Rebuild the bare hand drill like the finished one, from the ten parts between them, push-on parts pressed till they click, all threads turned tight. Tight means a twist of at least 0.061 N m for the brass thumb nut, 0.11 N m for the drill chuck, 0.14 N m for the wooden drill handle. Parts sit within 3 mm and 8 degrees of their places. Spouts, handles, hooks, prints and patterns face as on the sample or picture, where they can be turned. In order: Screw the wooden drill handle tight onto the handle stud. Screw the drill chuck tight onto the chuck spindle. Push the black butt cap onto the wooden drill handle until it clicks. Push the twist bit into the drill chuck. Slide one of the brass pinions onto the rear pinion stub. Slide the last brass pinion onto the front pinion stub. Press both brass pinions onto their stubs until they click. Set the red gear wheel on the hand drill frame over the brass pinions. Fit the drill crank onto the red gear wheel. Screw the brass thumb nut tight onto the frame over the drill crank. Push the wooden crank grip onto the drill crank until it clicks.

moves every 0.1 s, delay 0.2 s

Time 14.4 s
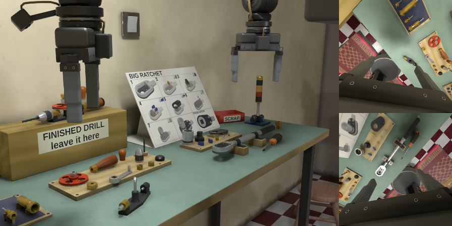C510 R556522501500600500598500518110e605425527 L464522389500600500499500600110e448425336

Re499510497 Le503510502
Re499510497 Le503510502
Re499510497 Le503510503
Re499510496 L502501499e503510503
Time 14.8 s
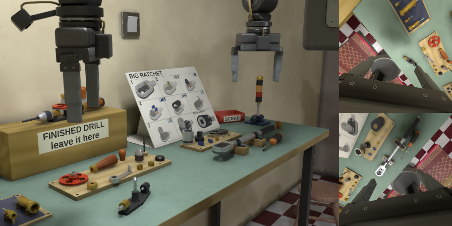C510 R556522501500600500598500518110e608428526 L464522389500600500499500600110e449428334

Re499510496 Le504510503
R501501498e499511496 Le504511502
Re498510496 L501501499e503511503
Re497509497 Le502510504
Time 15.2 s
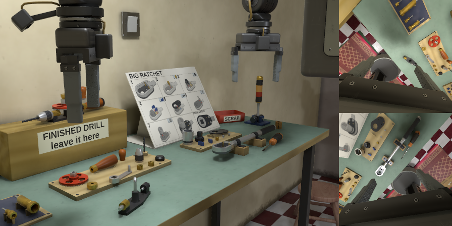C510 R556522501500600500598500518110e610431525 L464522389500600500499500600110e451431332

R501501499e496508498 Le502508505
Re495508498 Le502507506
Re495507498 Le501507506
hold
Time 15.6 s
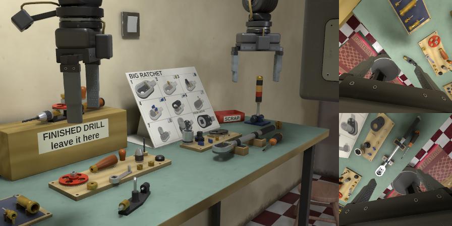C510 R556522501500600500598500518110e611433524 L464522389500600500499500600110e453433331

Re494506499 Le500506507
hold
hold
R501501499
